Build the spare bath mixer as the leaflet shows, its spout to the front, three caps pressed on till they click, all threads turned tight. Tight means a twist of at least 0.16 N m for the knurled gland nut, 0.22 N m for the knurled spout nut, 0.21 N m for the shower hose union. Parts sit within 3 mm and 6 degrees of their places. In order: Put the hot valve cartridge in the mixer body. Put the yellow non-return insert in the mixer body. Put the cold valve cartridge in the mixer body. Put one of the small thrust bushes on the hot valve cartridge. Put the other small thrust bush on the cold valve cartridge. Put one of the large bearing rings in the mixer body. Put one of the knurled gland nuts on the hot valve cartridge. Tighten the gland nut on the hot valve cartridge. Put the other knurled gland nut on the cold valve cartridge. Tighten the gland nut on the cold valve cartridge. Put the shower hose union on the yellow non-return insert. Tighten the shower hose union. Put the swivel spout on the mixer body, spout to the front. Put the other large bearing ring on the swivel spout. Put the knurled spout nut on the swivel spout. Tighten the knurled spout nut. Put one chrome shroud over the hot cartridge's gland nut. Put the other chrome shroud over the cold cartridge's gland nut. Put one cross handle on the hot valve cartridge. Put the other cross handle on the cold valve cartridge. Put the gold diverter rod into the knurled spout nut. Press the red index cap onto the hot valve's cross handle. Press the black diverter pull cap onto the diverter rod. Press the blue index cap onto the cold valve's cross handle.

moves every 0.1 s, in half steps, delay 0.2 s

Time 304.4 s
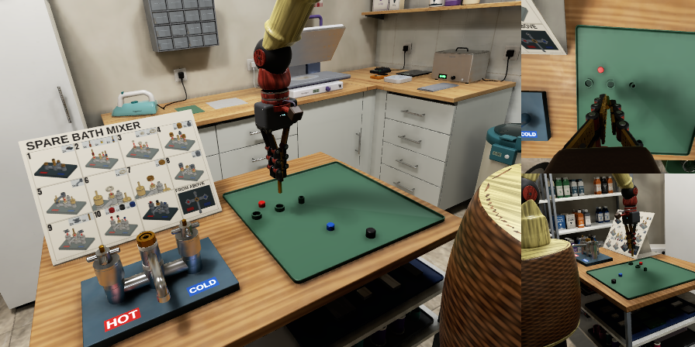C525 R504590432501600500585499552006e554443381

R427466429499502502500
R427464427499502502500
R427464427
R429466428498502500500
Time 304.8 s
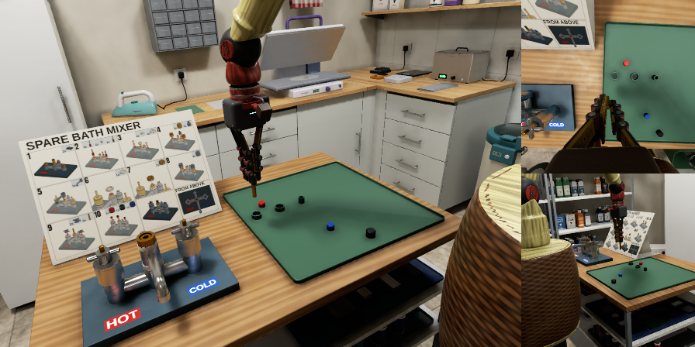C525 R488584417501600500586499551006e548440371

R429468428498504500500
R429466428
R427464429
R427466427499502502500
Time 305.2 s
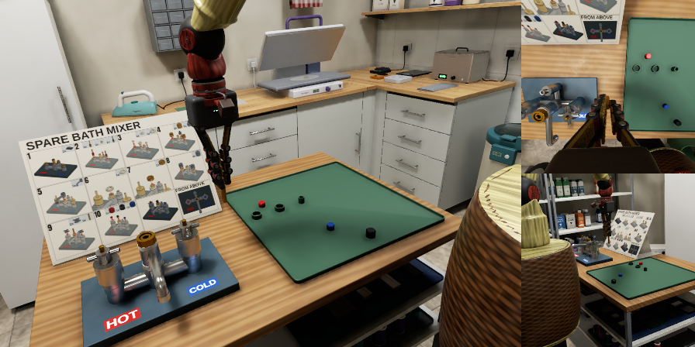C525 R472578402501600500587499549006e543440363

R429468427
R427468427500502502500
R429474428500502500500
R432484432498502500500
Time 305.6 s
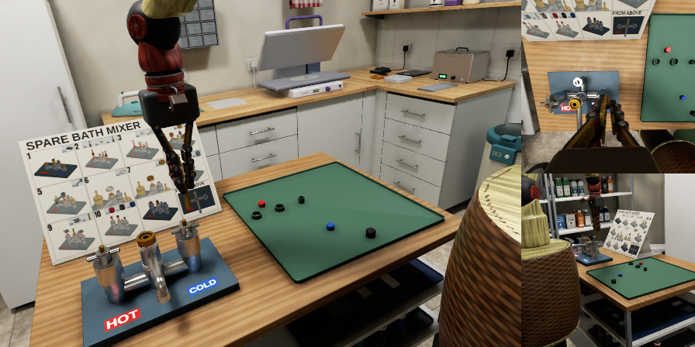C525 R456571387501600500588499548006e536440355

R443500444499502502500
R457514457499502502500
R480520476
R495520489
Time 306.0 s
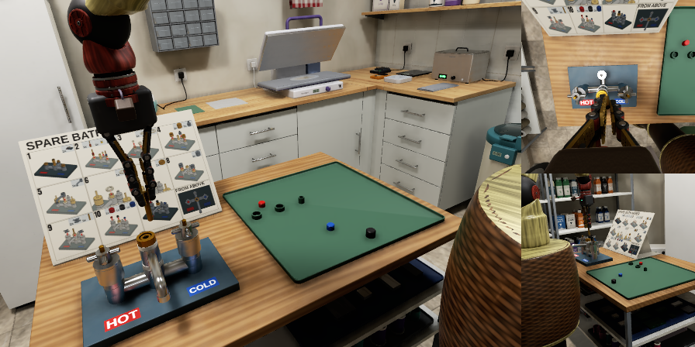C525 R443572375501600500588499547006e529445350

R503512497
hold
hold
hold
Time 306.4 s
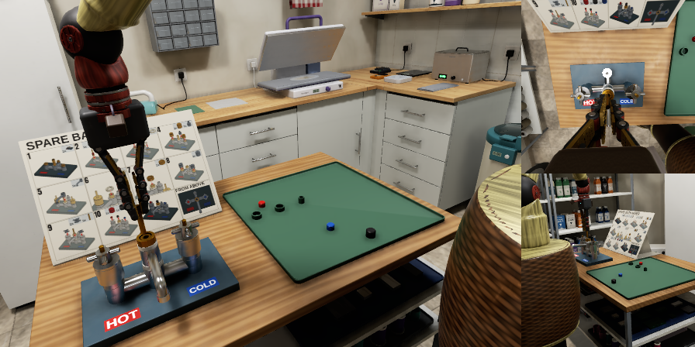C525 R442575374500600499588500547006e528447350

R502498501
R503502503
R505506503
R504506501
R504504499
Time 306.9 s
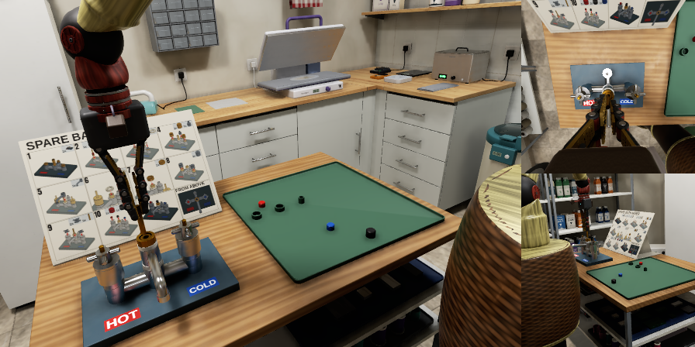C525 R442576374501600500588500547006e527448350

R503502497
R503502497
R504502499
R504504499
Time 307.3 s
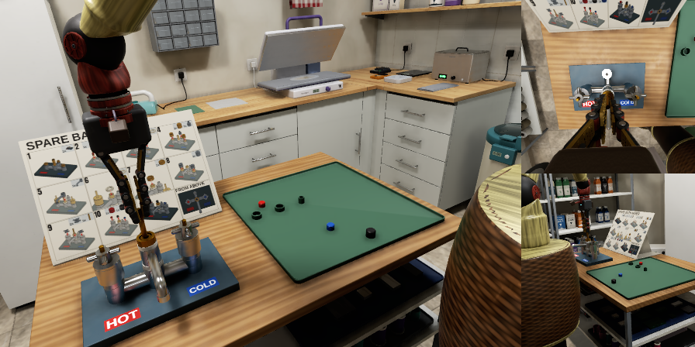C525 R442577374500600500588500547006e527448350

R504508499
R502508500
R502506500
R504506499
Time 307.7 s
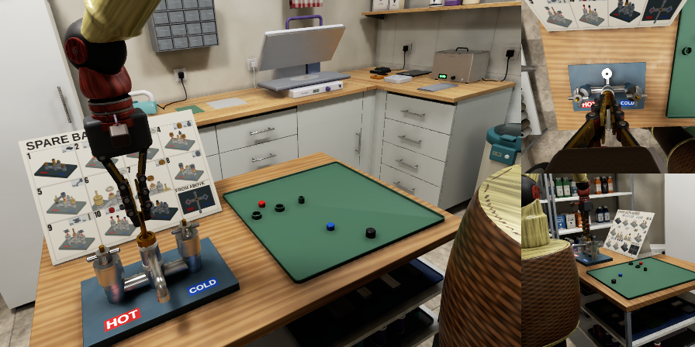C525 R442579374501600500588500547006e526450350

R504506499
R504508499
R502508500
R504508499
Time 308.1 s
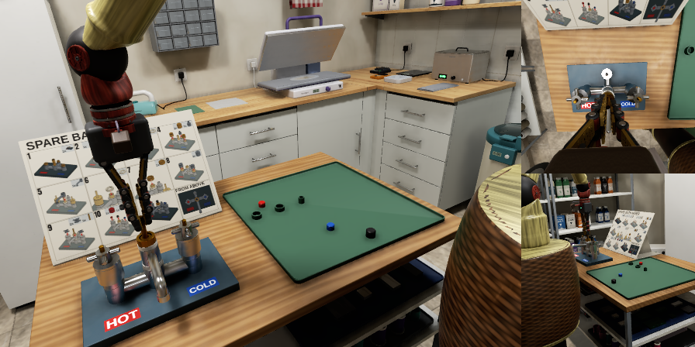C525 R442582374500600500588500547006e525451350

R504508499
R504508499
R504508499
R504508499
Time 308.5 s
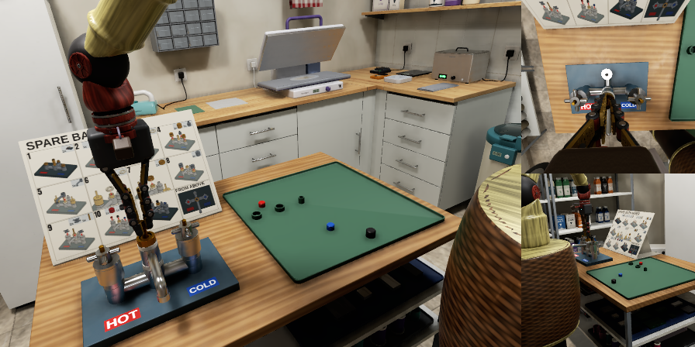C525 R442584374501600500588500547006e524452351

R504508499500500500514
hold
R504496499
hold
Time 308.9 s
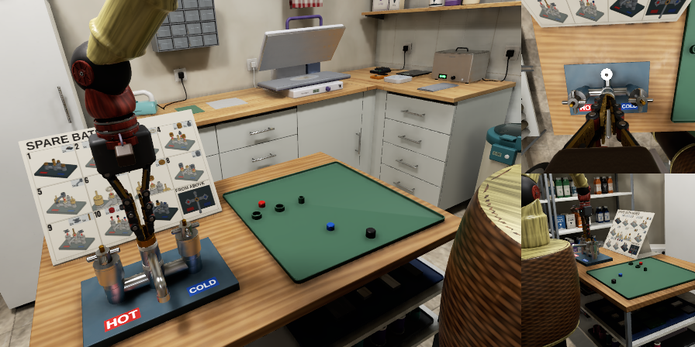C525 R442586374501600500588500547006e524453351

hold
hold
hold
hold
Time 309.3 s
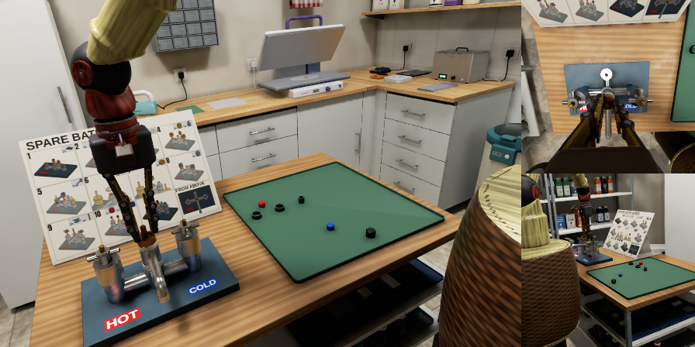C525 R442586374501600500588500547020e524453351

R504478501500500500511
R505462503
R512448516
R525450529500502500500
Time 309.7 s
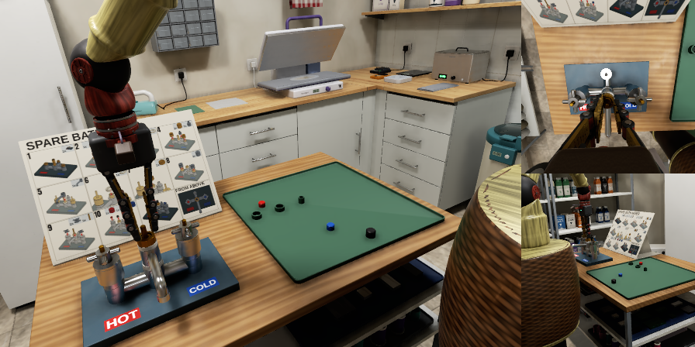C525 R442583375501600500588500547020e525451351

R540464554
R555490573500502500500
R564514586
R564526587500504500500
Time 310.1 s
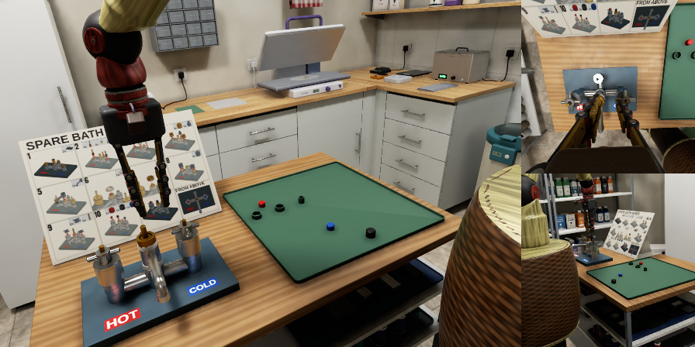C525 R450576385500600500589500546031e531446355

R562532586
R561534584502504500500
R565538581
R563538584502502500500
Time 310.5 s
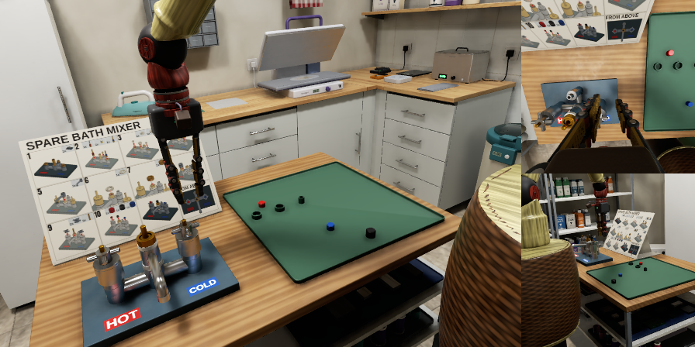C525 R463583403500600499590500544031e535447365

R561536584502502500500
R561536584502504500500
R563538584
R563538584502502500500
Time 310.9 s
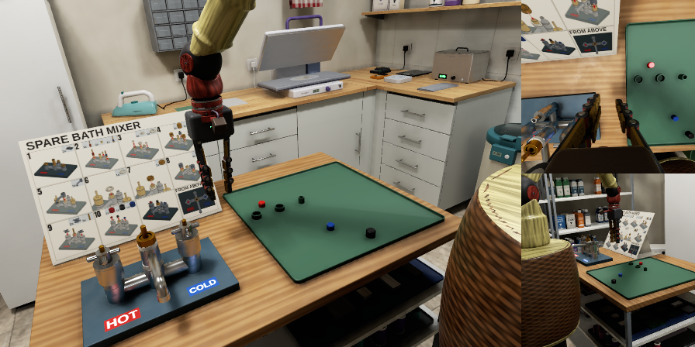C525 R475592420500600499591500542031e539451375

R563538584502502500500
R560538580502504500500
R552534572
R545530559500502500500
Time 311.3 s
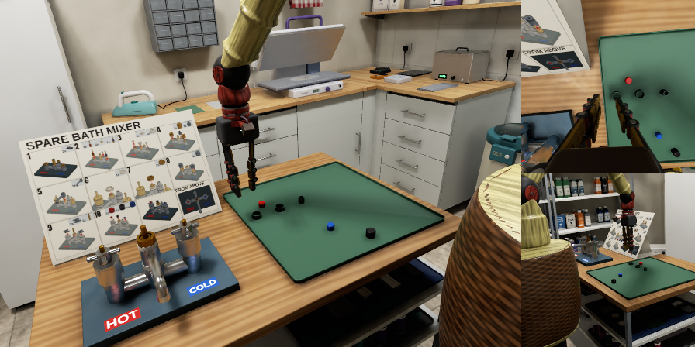C525 R488601438501600499592500540031e543457387

R532524540
R520516524
R509506510
R504500501
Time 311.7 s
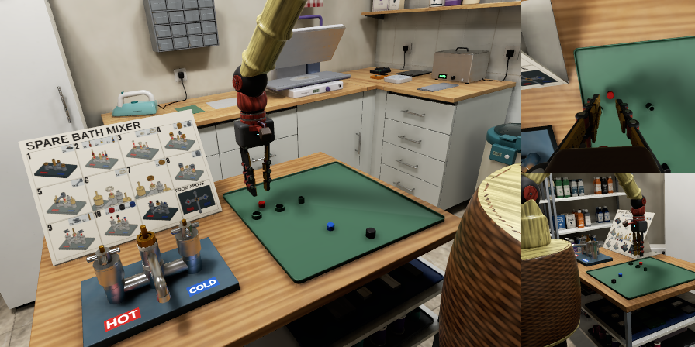C525 R495607447500600498592500539031e545462393

hold
hold
R504508501
R504522501
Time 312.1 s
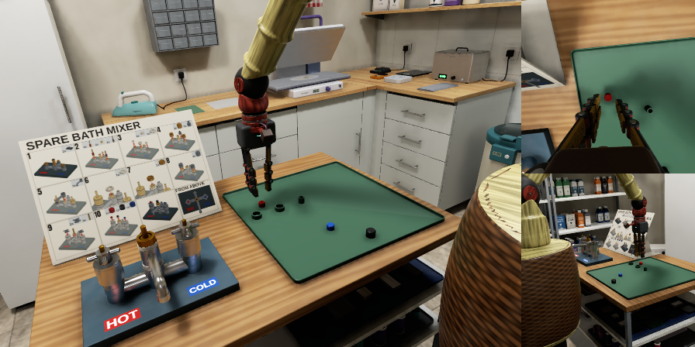C525 R495607448501600499592500539031e545462394

R504536499502502500500
R502538500
R503534497
R502520500500500502476
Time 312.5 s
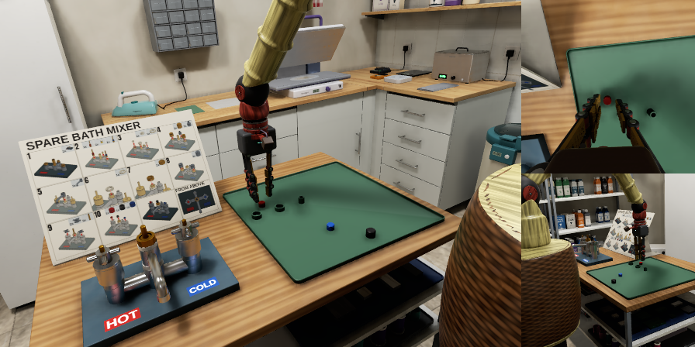C525 R495615448501600500592499538031e544467395

R504510499
R504502499
hold
hold
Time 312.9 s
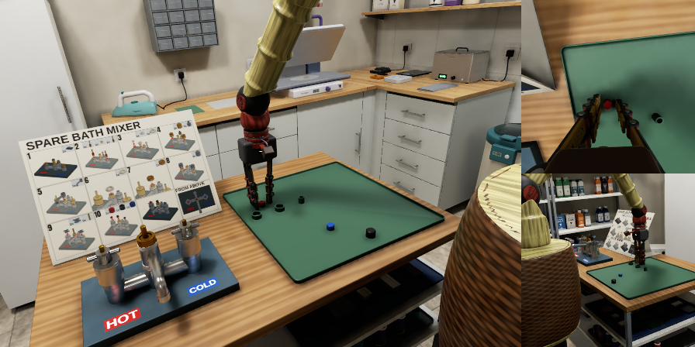C525 R495618448500600500592500538029e543469396

hold
hold
hold
hold
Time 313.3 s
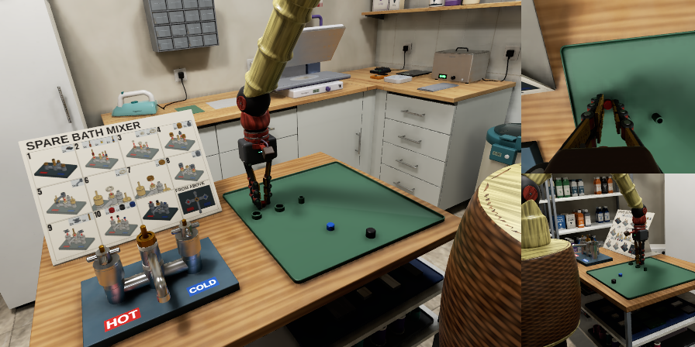C525 R495618448500600500592500538017e543470396

R502486500
R501472496
R490460482500498500500
R477456462
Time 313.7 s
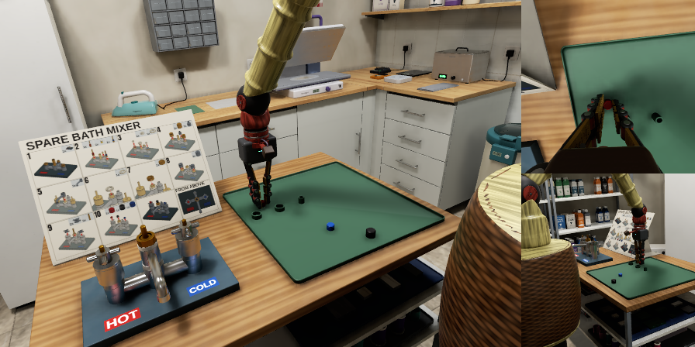C525 R495616448500600500592500538017e543468395

R456450445
R444450429500498500500
R438450422
R438454422498498500500
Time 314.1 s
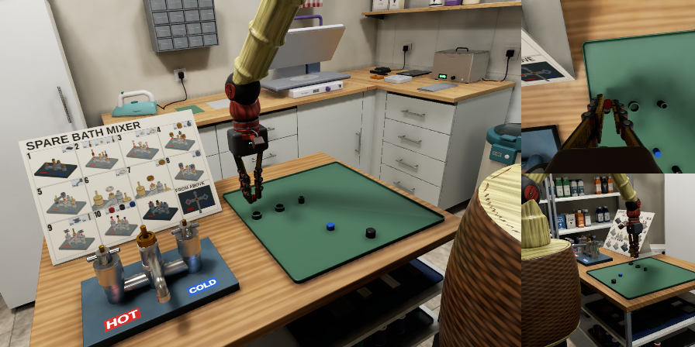C525 R486607437501600501592499540017e541461387

R438454422498498500500
R438456422498496500500
R438454420
R438454420498498500500
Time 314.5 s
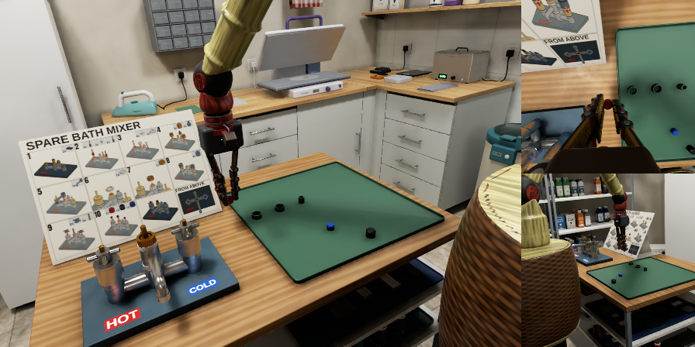C525 R473598421501600501591499541017e536456376

R437454418498498500500
R438454420
R438454420498498500500
R438456420498496500500
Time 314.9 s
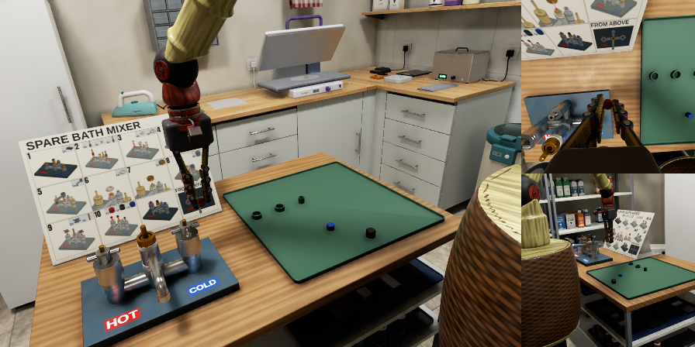C525 R459589405501600500590499543017e531452366

R438456420
R438456420
R438456420500498502500
R438460420500496502500
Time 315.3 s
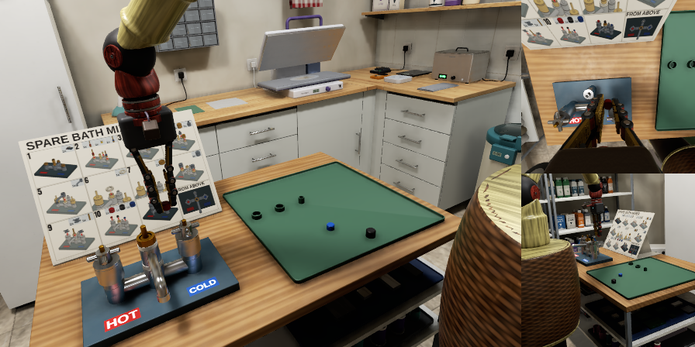C525 R445580388501600500590499544017e526451357

R438470420
R441484424498498500500
R452508437
R466528455
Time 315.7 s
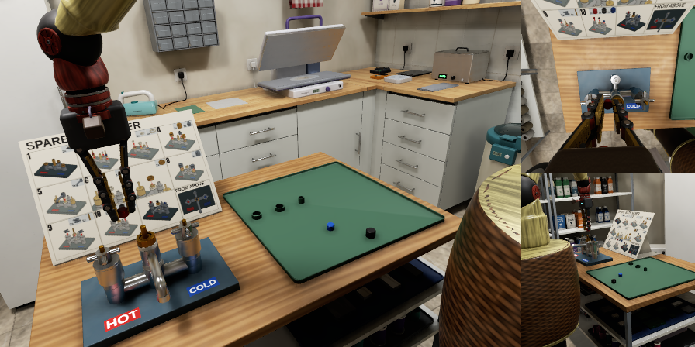C525 R431575372501600500589499546017e520454348

R484534477
R498526490
R504510499
hold
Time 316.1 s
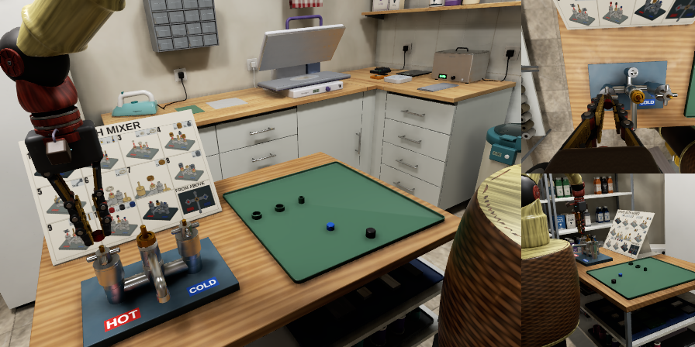C525 R425581366501600500589499546017e516460346

hold
hold
hold
R502500500
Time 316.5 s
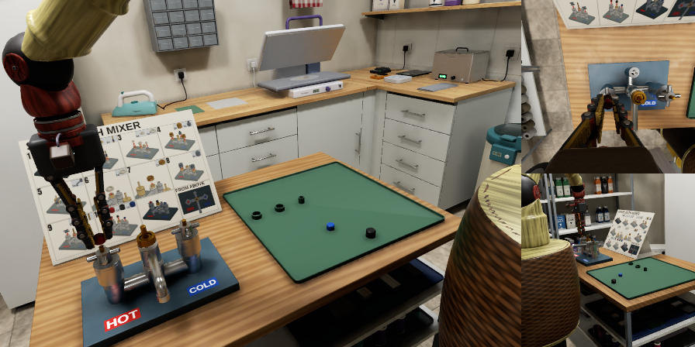C525 R426582366501600500589499546017e516460346

R502502500
R504504499
R504504499
R504504499
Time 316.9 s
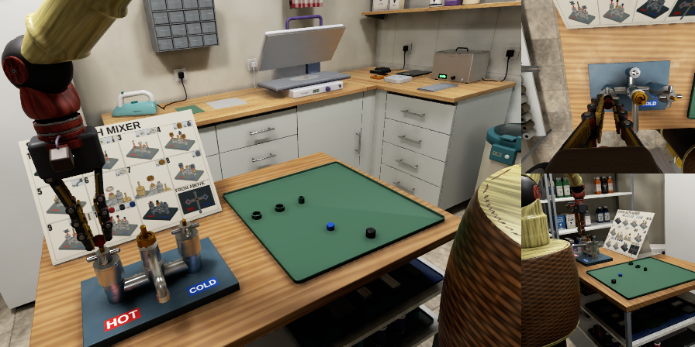C525 R425583366501600500589499546017e516461346

R504502499
R504500499500500502500
R504500499
R504502499
